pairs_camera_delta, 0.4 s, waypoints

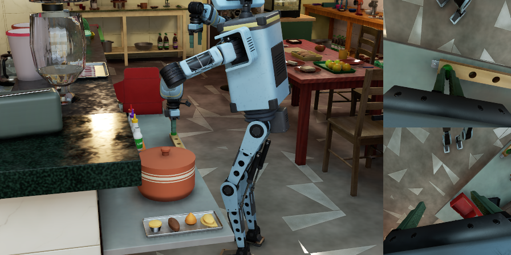R 24 -487 2903, 0 95 33, -39 30 -87, 110. L -94 13 2601, 0 95 33, 21 32 -92, 11. Base. Camera 917, 0 -94 -33

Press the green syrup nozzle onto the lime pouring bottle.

R: position x=+0 y=+0 z=+0 | L: position x=-9 y=-32 z=-25 rotation rx=+0.1 ry=+0.0 rz=+0.0 grip=-11
